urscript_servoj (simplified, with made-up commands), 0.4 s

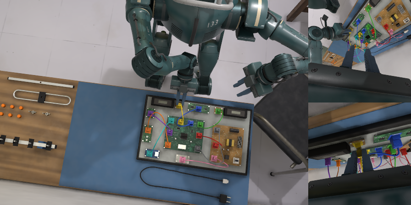R joints 114 -12 -131 127 -129 76 152, 360 0 59, 71 0 -71, 0 100 0, 13. L joints 96 64 -54 124 116 -95 5, 345 190 333, 19 -39 -90, 90 44 0, 26. Torso joints 316. Base. Camera 666 -87 1420, -21 -2 -98, -14 99 1
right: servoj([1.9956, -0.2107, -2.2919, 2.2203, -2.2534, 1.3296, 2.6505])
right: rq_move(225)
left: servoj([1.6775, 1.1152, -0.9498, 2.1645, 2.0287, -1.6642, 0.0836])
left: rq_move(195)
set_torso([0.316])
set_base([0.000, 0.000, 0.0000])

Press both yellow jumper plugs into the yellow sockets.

right: servoj([1.9135, -0.1748, -2.2903, 2.2026, -2.3008, 1.3789, 2.6138])
right: rq_move(255)
left: servoj([1.6765, 1.1128, -0.9515, 2.1596, 2.0270, -1.6651, 0.0811])
set_base([0.000, 0.000, -0.0001])
